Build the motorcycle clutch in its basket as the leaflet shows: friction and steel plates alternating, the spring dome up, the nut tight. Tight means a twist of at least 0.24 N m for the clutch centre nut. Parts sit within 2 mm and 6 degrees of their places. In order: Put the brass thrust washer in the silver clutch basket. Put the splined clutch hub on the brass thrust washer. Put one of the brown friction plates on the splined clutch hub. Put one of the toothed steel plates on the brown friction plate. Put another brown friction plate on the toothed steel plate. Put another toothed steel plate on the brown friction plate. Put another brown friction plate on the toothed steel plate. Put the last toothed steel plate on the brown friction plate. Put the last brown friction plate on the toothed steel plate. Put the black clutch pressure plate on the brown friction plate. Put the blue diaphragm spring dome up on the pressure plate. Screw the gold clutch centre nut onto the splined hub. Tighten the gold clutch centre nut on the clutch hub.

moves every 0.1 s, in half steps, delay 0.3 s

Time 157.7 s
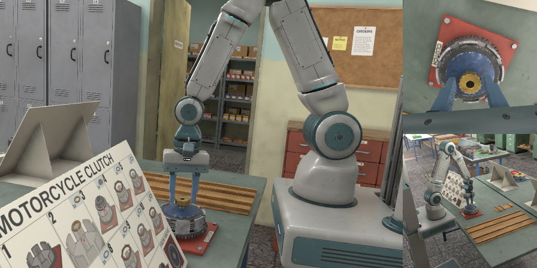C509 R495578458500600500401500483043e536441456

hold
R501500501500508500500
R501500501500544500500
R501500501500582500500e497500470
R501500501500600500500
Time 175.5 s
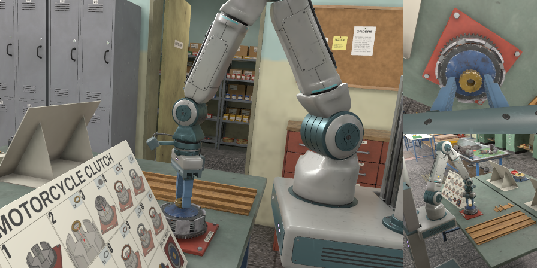C509 R496578458500600500448500585044e535442447

R500500500501398499500
R500500500500400500500
R500500500500432500500
R500500500500474500500
hold
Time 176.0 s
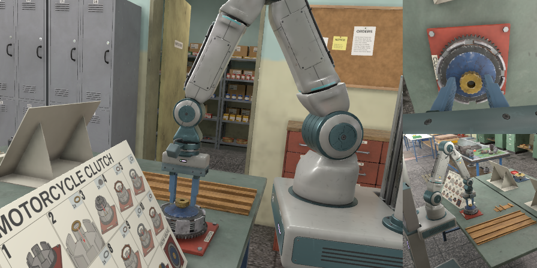C509 R495578458500600500400500505044e535442455

R500500500500500500460
R500500500500500500460
R503500500500502500490
R503500500500502500490
R503500500500504500490
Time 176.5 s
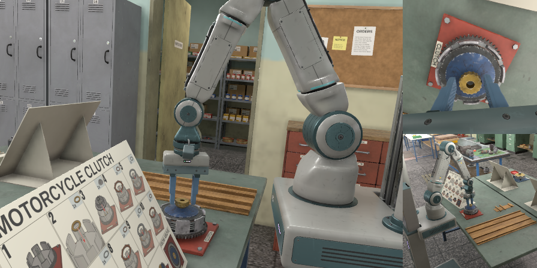C509 R495578458500600500401500483035e535442456

R503500500500536500500
R503500500499576499500
R503500500499598499500
R503500500500604500500
R504500502500606500500e500502462
